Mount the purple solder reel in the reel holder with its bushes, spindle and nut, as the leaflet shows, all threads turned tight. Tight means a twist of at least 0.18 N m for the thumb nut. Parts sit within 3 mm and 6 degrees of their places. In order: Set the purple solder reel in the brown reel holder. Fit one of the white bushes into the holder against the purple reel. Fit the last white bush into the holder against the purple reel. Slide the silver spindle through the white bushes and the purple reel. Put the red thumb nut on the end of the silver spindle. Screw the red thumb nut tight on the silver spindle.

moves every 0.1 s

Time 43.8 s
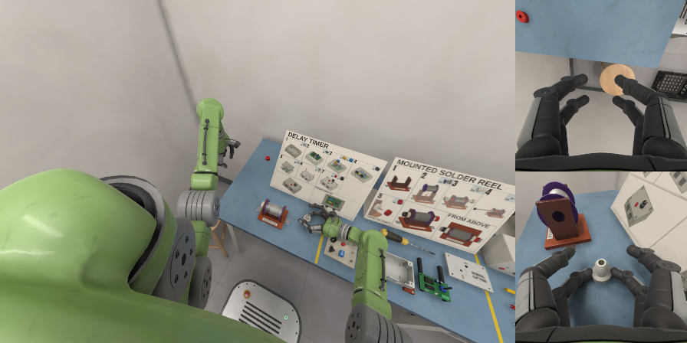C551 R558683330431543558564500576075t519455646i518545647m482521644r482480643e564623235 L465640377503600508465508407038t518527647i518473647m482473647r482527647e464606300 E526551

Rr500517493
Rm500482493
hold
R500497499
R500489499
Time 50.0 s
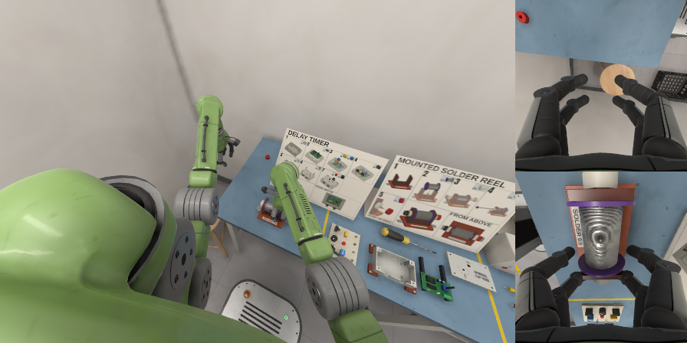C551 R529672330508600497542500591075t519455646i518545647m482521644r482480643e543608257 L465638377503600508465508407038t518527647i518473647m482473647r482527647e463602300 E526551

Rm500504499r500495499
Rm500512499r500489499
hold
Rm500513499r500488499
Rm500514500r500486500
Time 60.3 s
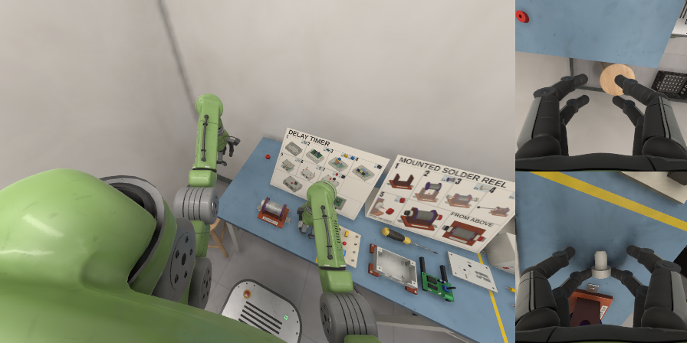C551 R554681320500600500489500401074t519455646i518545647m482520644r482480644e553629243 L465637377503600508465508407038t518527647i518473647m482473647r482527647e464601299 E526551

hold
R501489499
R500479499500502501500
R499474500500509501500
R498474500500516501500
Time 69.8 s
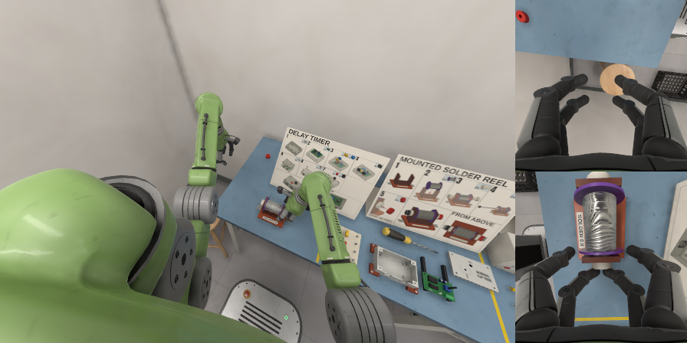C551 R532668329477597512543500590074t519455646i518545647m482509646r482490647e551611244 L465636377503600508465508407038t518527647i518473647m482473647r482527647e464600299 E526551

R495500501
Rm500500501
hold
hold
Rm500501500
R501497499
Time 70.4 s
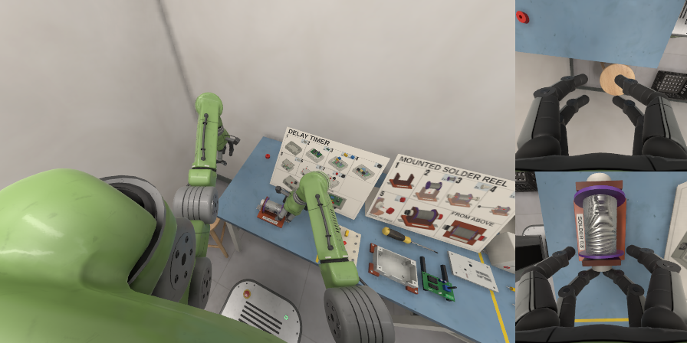C551 R531669329477597511543500590074t519455646i518545647m482509647r482490647e551611245 L465636377503600508465508407038t518527647i518473647m482473647r482527647e463600300 E526551

R518491492500497500500r500501500
R536485485500493499500
R540485484501484497500m500499500r500500501
R535487489501474495500r500499500
R531489493501469494500
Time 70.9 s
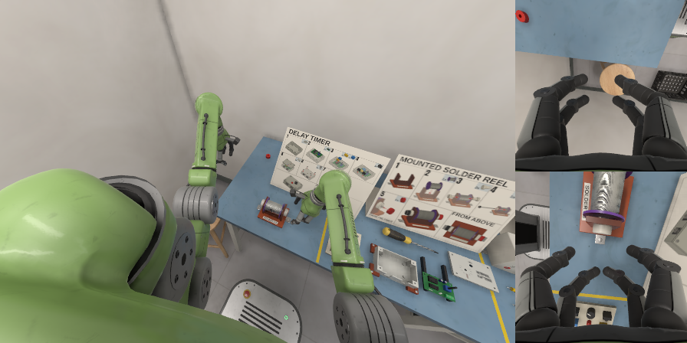C551 R545663324478597509528497596074t519455646i518545647m482510647r482490647e555609242 L465636377503600508465508407038t518527647i518473647m482473647r482527647e464600300 E526551

R527490495501469493500
R525490495501469493500
R525489495501469493500 L503499498
R525490495502469494500 L516499492
R525490495502469494500 L532499486
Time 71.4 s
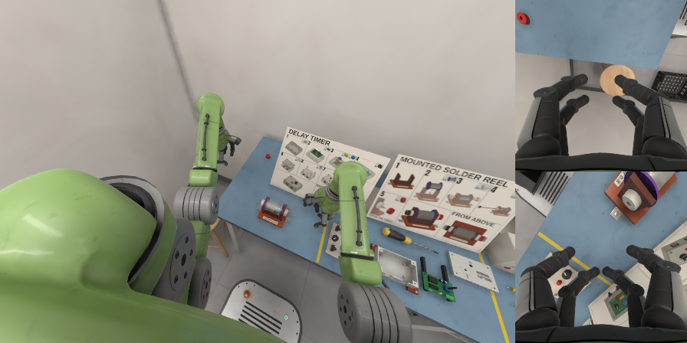C551 R560657321487599501465495593074t519455646i518545647m482509647r482490647e557608245 L468636376503600508465508407038t518527647i518473647m482473647r482527647e465600298 E526551

R526490495501469494500 L547500481
R526490495501469494500 L556501478
R525490495502470493500 L560501476
R524490495502470493500 L561501476
R524490495502469494500 L562501476
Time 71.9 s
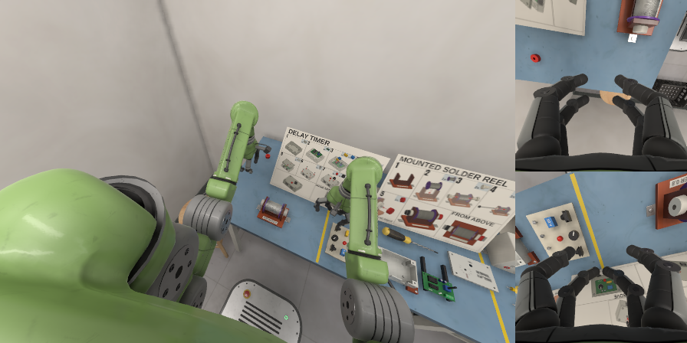C551 R572653320497600500423498564074t519455646i518545647m482509647r482490647e559609246 L493636366502600508465508407038t518527647i518473647m482473647r482527647e473601291 E526551

R524491495501469494500 L561501476499501499500
R524490495501469493500 L561501476
R525490495502469493500 L562501476
R525490494502469494500 L562501476
R524490494502470494500e504503496 L561500476
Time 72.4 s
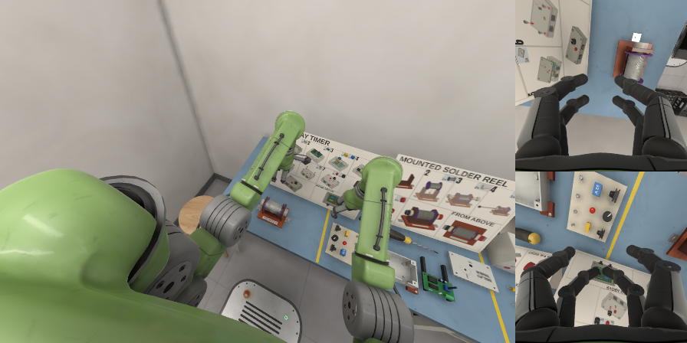C551 R587647318508600505401508507074t519455646i518545647m482509647r482490647e561613245 L529638353502600507464508407038t518527647i518473647m482473647r482527647e485599289 E526551

R524490495502470493500 L561501476
R524490495502469493500 L560501477
R525491494501469494500e506505497 L554501479
R525490495501469494500 L546500482
R524489495502469493500 L535500486
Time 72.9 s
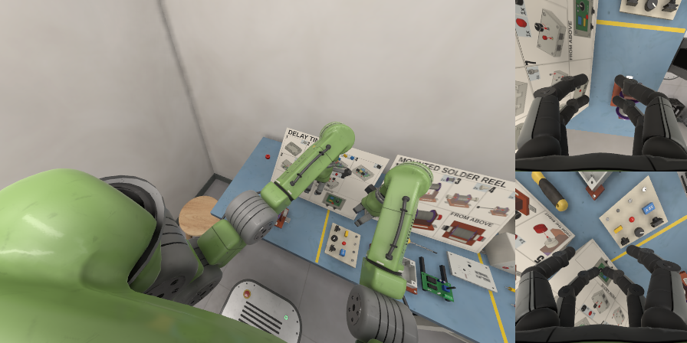C551 R601644316513598514414519453074t519455646i518545647m482509647r482490647e564616243 L559640342502600507464507407038t518527647i518473647m482473647r482527647e500596290 E526551

R523490495502469493500 L525500490
R521490495502472494500 L513499494
R518492496501476495500
R514493497501482496500
R510495498501487497500
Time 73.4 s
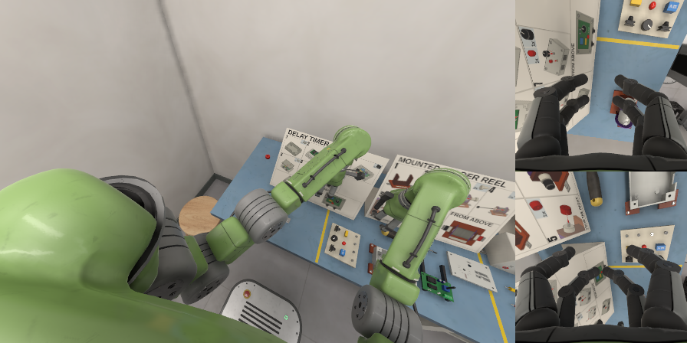C551 R612639314513596524446527420074t519455646i518545647m482509647r482490647e568619243 L566640339503600507464508407038t518527647i518473647m482473647r482527647e504594290 E526551

R504497498501493498500
hold
R499499499
hold
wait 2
R498499500 L498499500
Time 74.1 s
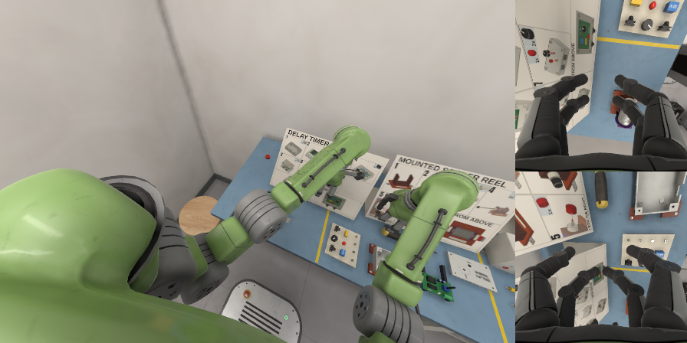C551 R613639314513596525452529417074t519455646i518545647m482509647r482490647e569620243 L566640339503600507464508407038t518527647i518473647m482473647r482527647e504594290 E526551

R497499500 L497499500
R497499500
hold
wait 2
R499498500 L499498499
R499493499e501493502 L499493499e501493501
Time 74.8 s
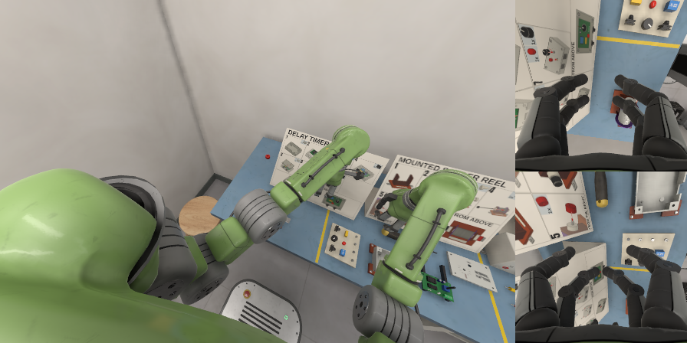C551 R613639314513596525452529417074t519455646i518545647m482509647r482490647e569619243 L565640340503600507464508407038t518527647i518473647m482473647r482527647e503594290 E526551

R499485499e501485501 L499485500e501485501
R499478499e501479501 L499478500e501479501
R498474499e501475502 L498474499e501476501
R498471499e501473503 L498471499e501474501
R499474499e501475502 L498474499e501476501
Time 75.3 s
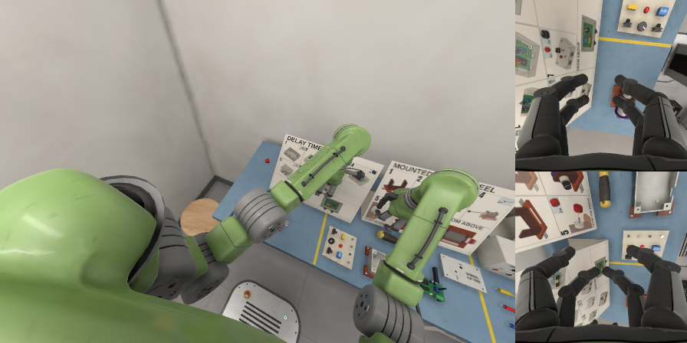C551 R613637314513596525452529417074t519455646i518545647m482509647r482490647e569619243 L566638340503600507464508407038t518527647i518473647m482473647r482527647e503594290 E526551

R499478500e501478502 L499479499e501478501
R499478500e501478502 L499479499e501479501
R499477499e501478502 L499478500e501478501
R499478499e501478501 L499478499e501479501
R498478499e501478501 L498478499e501479501
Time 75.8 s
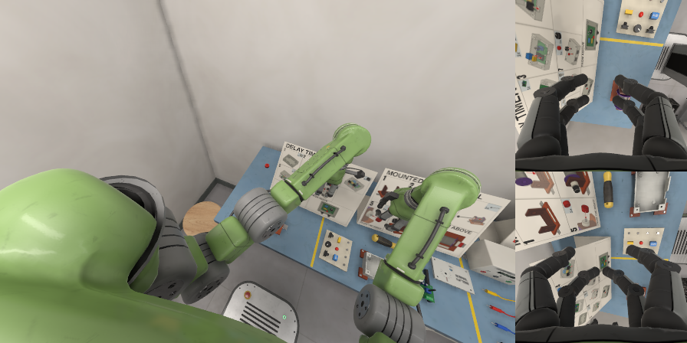C551 R613637314513596525452529417074t519455646i518545647m482509647r482490647e569618243 L566638340503600507464508407038t518527647i518473647m482473647r482527647e503593290 E526551

R498477499e501478502 L498477499e501478501
R499479499e501480501 L498479499e501479501
R499484499e501483501 L499484499e501482500
R499491499e500488500 L499491500e500489500
Re500495500
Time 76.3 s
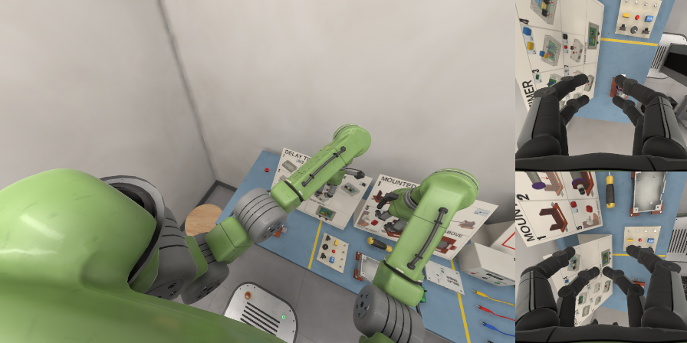C551 R613638314513596525452529417074t519455646i518545647m482509647r482490647e569619243 L566639340503600507464508407038t518527647i518473647m482473647r482527647e503594290 E526551

hold
hold
hold
hold
B502500500
B508501500
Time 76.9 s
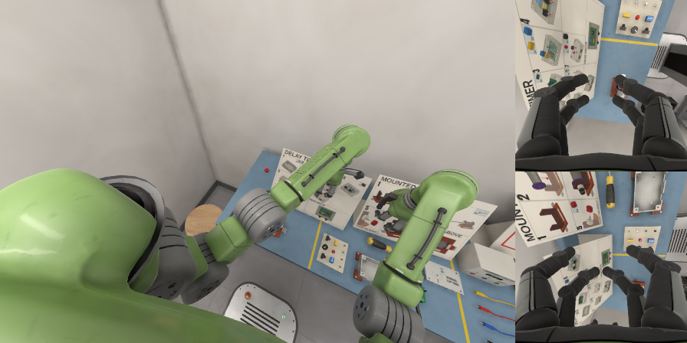C551 R613638314513596525452529417074t519455646i518545647m482509647r482490647e569619243 L565639340503600507464508407038t518527647i518473647m482473647r482527647e503594290 E526551

B517501500
B525502500
B533502501
B539503501
B545503501
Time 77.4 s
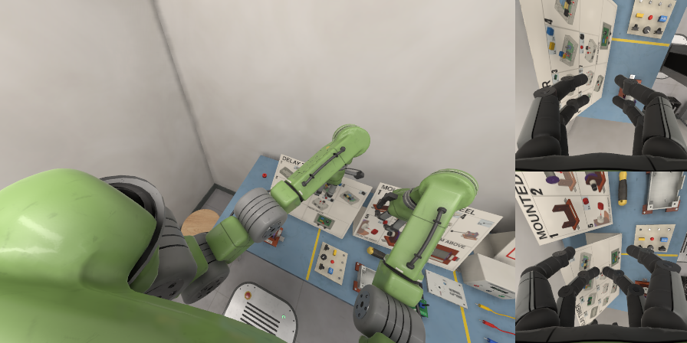C551 R613638315513596526452529417074t519455646i518545647m482509647r482490647e569619244 L566639340503600507464508407038t518527647i518473647m482473647r482527647e504594291 E526551

B549503500
B552503500
B553504501
B553504501
B552503501
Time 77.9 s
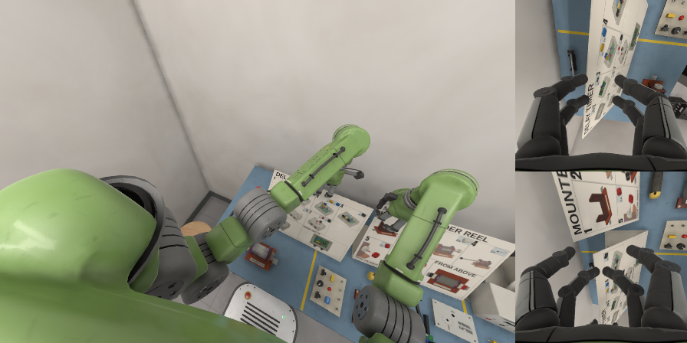C551 R613638314513596525452529417074t519455646i518545647m482509647r482490647e569619243 L565639340503600507464508407038t518527647i518473647m482473647r482527647e503594290 E526551

B550503501
B546503501
B541503500
L498498497 B534502500
B527502500
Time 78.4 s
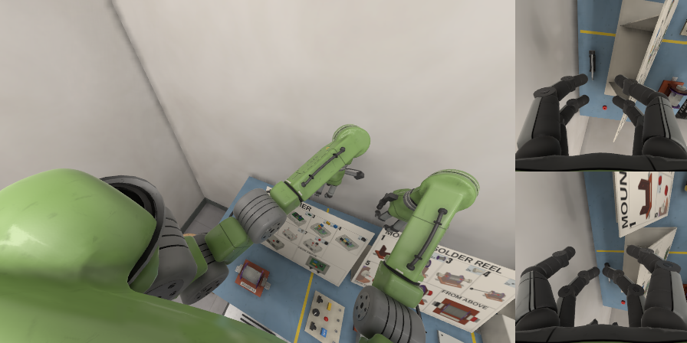C551 R612638313513596525452528417074t519455646i518545647m482509647r482490647e568619241 L565639339503600507464507407038t518527647i518473647m482473647r482527647e503594288 E526551

B519501501
B511501500
hold
hold
hold
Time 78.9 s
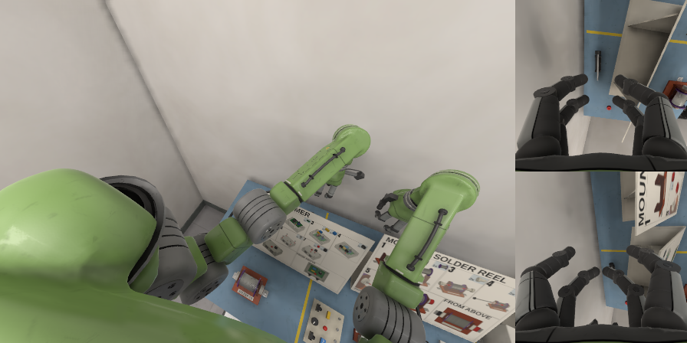C551 R612638313513596525452529417074t519455646i518545647m482509647r482490647e568619242 L565639339503600507464508407038t518527647i518473647m482473647r482527647e503594289 E526551

hold
hold
hold
hold
hold
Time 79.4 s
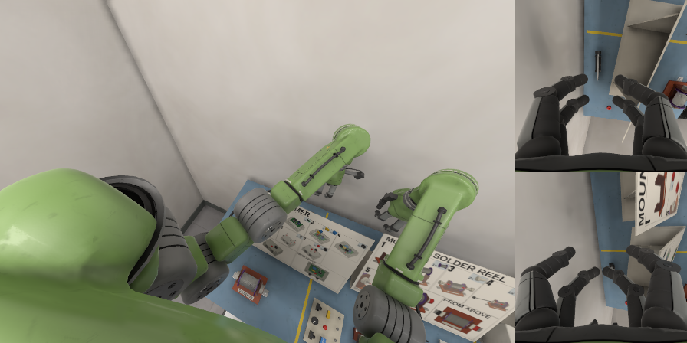C551 R613638314513596525452528417074t519455646i518545647m482509647r482490647e569619243 L565639340503600507464508407038t518527647i518473647m482473647r482527647e503594290 E526551

hold
L500514499
L503531501
L505547503
L506554504499500500500
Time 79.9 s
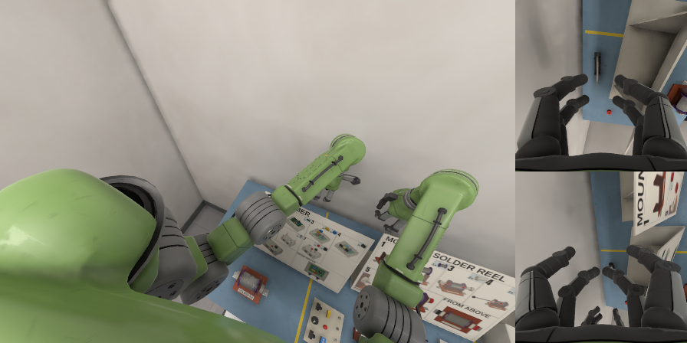C551 R613638314513596526452529417074t519455646i518545647m482509647r482490647e569619243 L567650341503600507464507407038t518527647i518473647m482473647r482527647e504599291 E526551

L506559504
L506560504
L504560505
L502559505
L500552507
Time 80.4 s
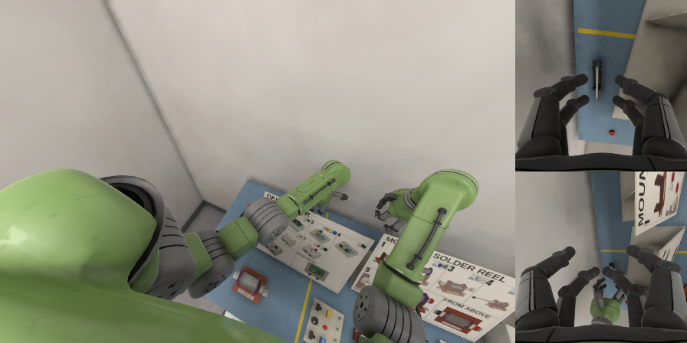C551 R613638314513596525452529417074t519455646i518545647m482509647r482490647e569619243 L570682343501600505464505407038t518527647i518473647m482473647r482527647e508610293 E526551

L499543508
L497533508
L496524507
L497512504
hold
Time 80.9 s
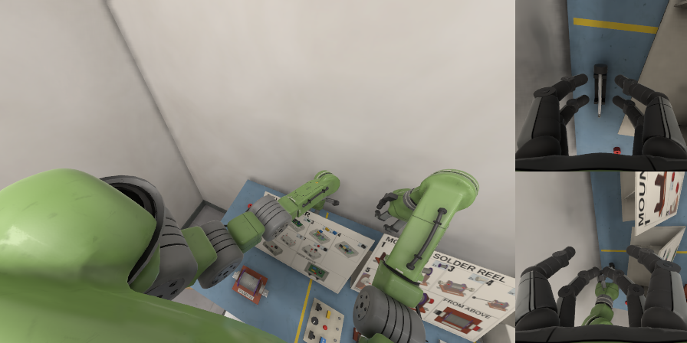C551 R613638314513596525452529417074t519455646i518545647m482509647r482490647e568619242 L569698347502600506464506407038t518527647i518473647m482473647r482527647e510613297 E526551

hold
L499499499
L499501499
L500511500
L500521501
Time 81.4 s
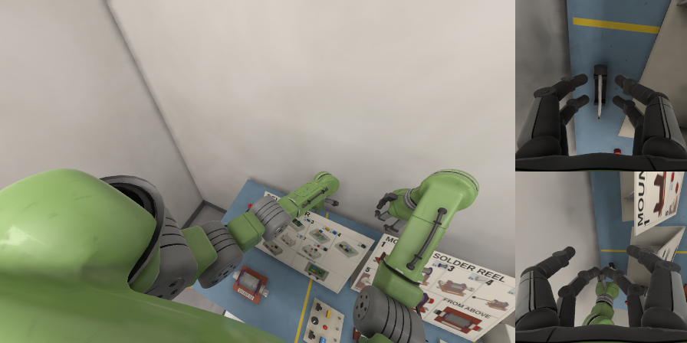C551 R613638314513596525452529417074t519455646i518545647m482509647r482490647e569619243 L570700347502600506464507407038t518527647i518473647m482473647r482527647e510614297 E526551

L500524501
L500520501
L499515501
L499511500
L498506499
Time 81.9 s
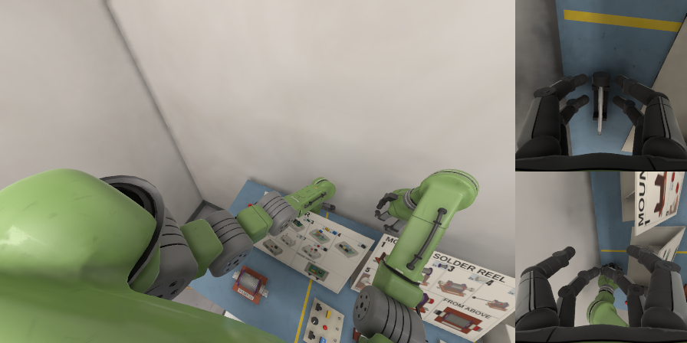C551 R613638314513596525452529417074t519455646i518545647m482509647r482490647e568619243 L570711348502600506464506407038t518527647i518473647m482473647r482527647e514613301 E526551

hold
hold
hold
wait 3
L499498498
hold
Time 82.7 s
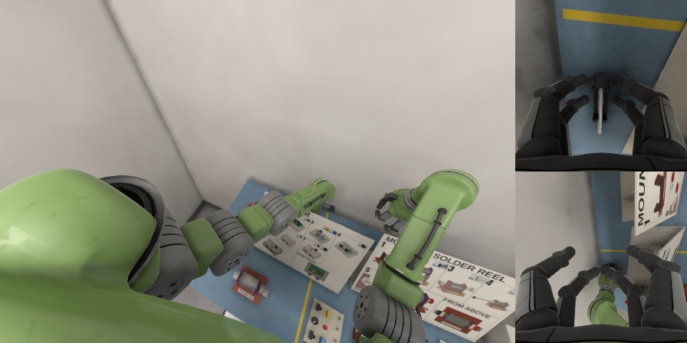C551 R613638314513596525452529417074t519455646i518545647m482509647r482490647e569619243 L570711348502600506464507407038t518527647i518473647m482473647r482527647e514614300 E526551

hold
hold
Lt500495500i500505500m500505500r500495500
hold
Lt500495500i500505500m500505500r500495500
Lt500495500i500505500m500505500r500495500
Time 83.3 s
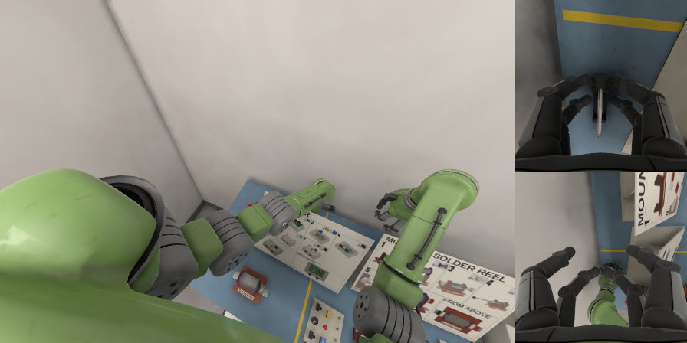C551 R613638314513596525452529417074t519455646i518545647m482509647r482490647e569619243 L570711347502600506464507407028t518521647i518478647m482478647r482522647e514614300 E526551

Lt500495500i500505500m500505500r500495500
Lt500495500i500505500m500505500r500495500
Lt500501500i500500499m500505500r500495500
Lt500501500m500505500r500495500
Li500500499m500505500r500495500
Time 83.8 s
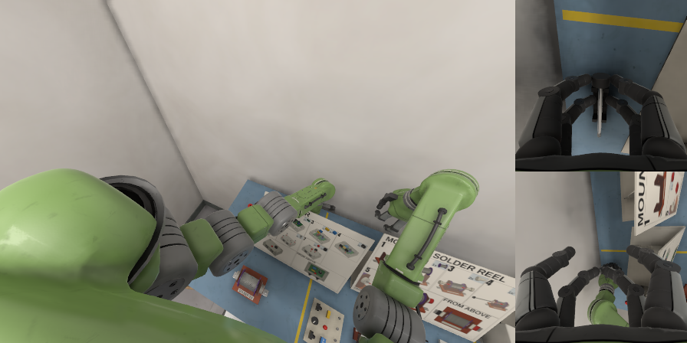C551 R613638314513596525452529417074t519455646i518545647m482509647r482490647e569619243 L570711347502600506464507407026t518520647i518478646m482485647r482515647e514614300 E526551

Lm500505500r500495500
Lm500506500r500495500
Lm500506500r500494500
L498499499m500501499r500494499
Lt500495498i500504499m500506497r500495498
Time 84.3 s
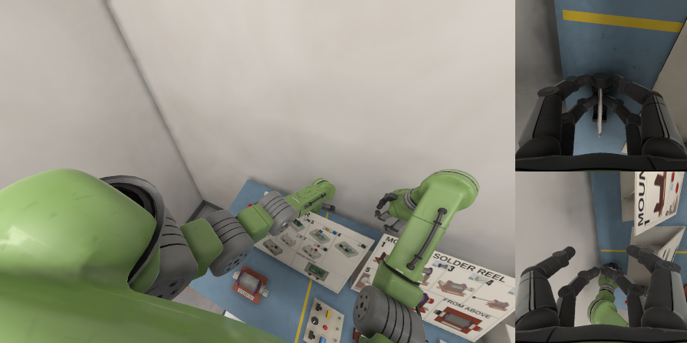C551 R613638314513596525452529417074t519455646i518545647m482509647r482490647e569619243 L570711347502600506464507407026t518521647i518478646m482489648r482510647e514614300 E526551

Lt500490497i500511497m500513494r500488494
Lt500486494i500519493m500521490r500482490
Lt500486495i500520493m500522490r500481490
hold
Lm500521490
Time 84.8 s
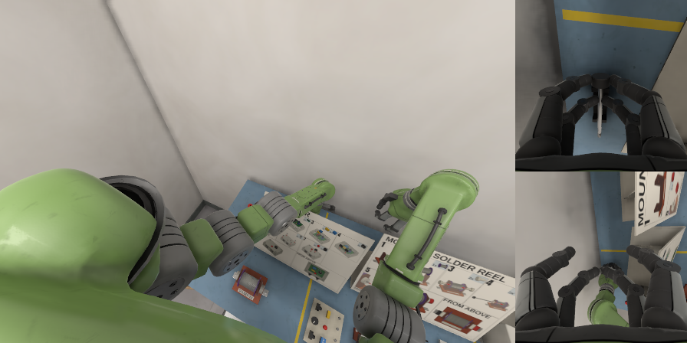C551 R613638314513596525452529417074t519455646i518545647m482509647r482490647e569619243 L570711347502600506464507407022t518518646i518480646m482490647r482508646e514614300 E526551

hold
Li500519493
L498493499
L498484498
L497472498e489504492
L497461496m500515493r500487494
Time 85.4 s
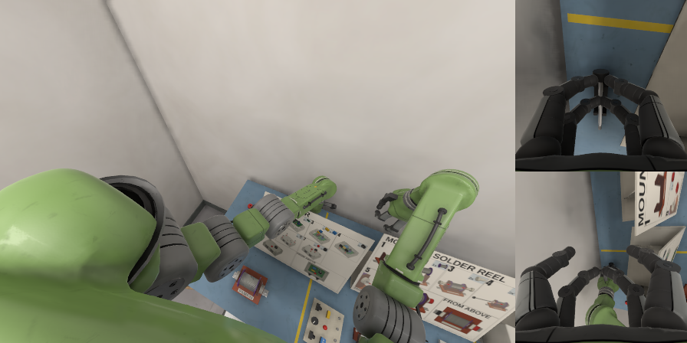C551 R613638314513596525452529417074t519455646i518545647m482509647r482490647e568619242 L570705347503600506464507407000t518508643i518493642m482495645r482504644e511615298 E526551

L497450496t500495498i500507497m500518491r500483492
L497441496t500506504i500492505m500499501r500502502
L497445496499501500500t500503504i500494506m500501501r500499502
L498469497i500496505
Lt500497501i500501502m500503500
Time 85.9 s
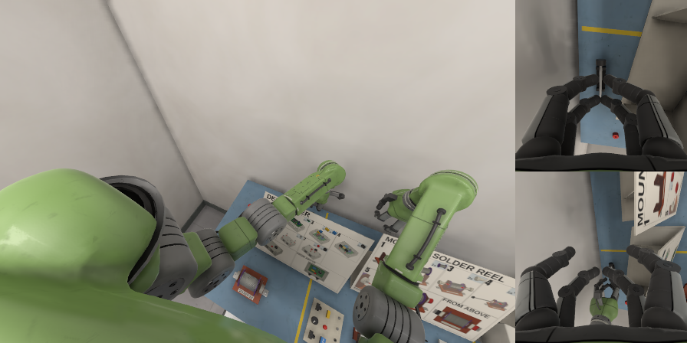C551 R613639314513596525452529417074t519455646i518545647m482509647r482490647e569619243 L569681346504600506463507407006t518510646i518489647m482493647r482506647e506612294 E526551

L499499500t500495500i500505500
Lt500495500i500506500
Lt500499499i500502499m500504498r500496498
Lt500495497i500509496m500512495r500489495
L499506499t500498498i500505497m500508496r500493496
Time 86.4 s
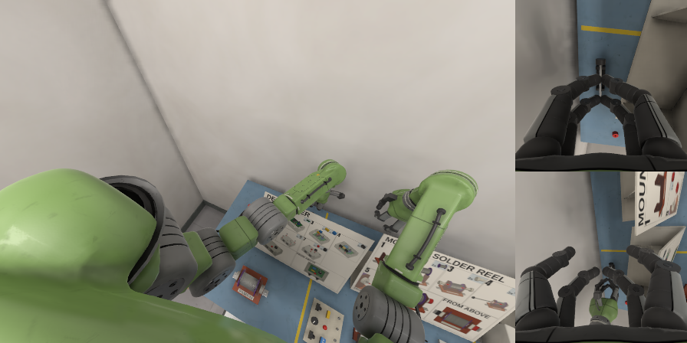C551 R613639314513596525452529417074t519455646i518545647m482509647r482490647e568619242 L569681346503600506463506407000t518506646i518493646m482493647r482506647e507611294 E526551

L499517500t500508501i500494500m500495499r500506499
L500525501500499500500t500518501i500483501m500483500r500518500
L501528502501499500500t500519501i500480501m500480500r500520500
L501530502r500516500
L500530501501499500500
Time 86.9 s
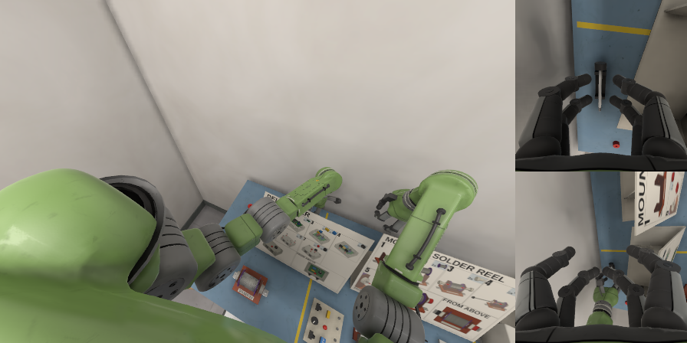C551 R613639314513596525452529417074t519455646i518545647m482509647r482490647e569619243 L570694346502600506464506407033t518525647i518476647m482476647r482524647e509614296 E526551

L499529501
L499528501
L500525501
L500521501
L499516501
